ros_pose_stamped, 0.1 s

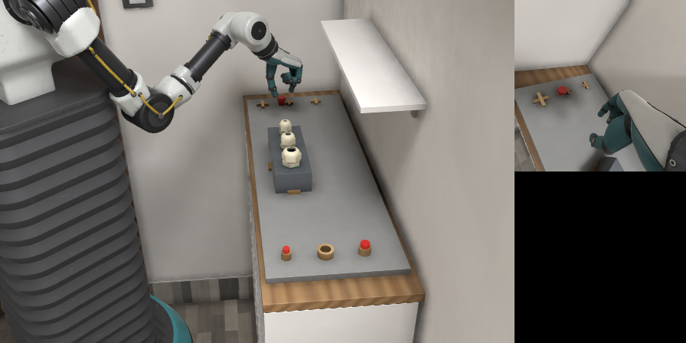R 558 -256 121, 0 -1 -100, 98 -19 0, 21, tips 14 21 124, 16 72 125, 6 43 74, -10 40 66, -21 39 60. Base. Camera -474 -1275 796, 57 62 -54, 72 -69 -3
pose: {position: {x: 0.5582, y: -0.2564, z: 0.1210}, orientation: {x: 0.771, y: 0.637, z: -0.003, w: 0.003}}
gripper: {position: 0.0214}
thumb: {thumb_x: 0.0143, thumb_y: 0.0212, thumb_z: 0.1239}
index: {index_x: 0.0155, index_y: 0.0722, index_z: 0.1254}
middle: {middle_x: 0.0063, middle_y: 0.0430, middle_z: 0.0737}
ring: {ring_x: -0.0097, ring_y: 0.0400, ring_z: 0.0659}
little: {little_x: -0.0215, little_y: 0.0388, little_z: 0.0596}
base: {forward: 0.0000, left: 0.0000, turn_left: 0.000}

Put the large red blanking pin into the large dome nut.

pose: {position: {x: 0.5835, y: -0.2305, z: 0.1149}, orientation: {x: 0.714, y: 0.700, z: 0.000, w: 0.004}}
gripper: {position: 0.0216}
thumb: {thumb_x: 0.0145, thumb_y: 0.0213, thumb_z: 0.1239}
index: {index_x: 0.0154, index_y: 0.0719, index_z: 0.1254}
middle: {middle_x: 0.0063, middle_y: 0.0432, middle_z: 0.0735}
ring: {ring_x: -0.0098, ring_y: 0.0399, ring_z: 0.0658}
little: {little_x: -0.0210, little_y: 0.0389, little_z: 0.0589}
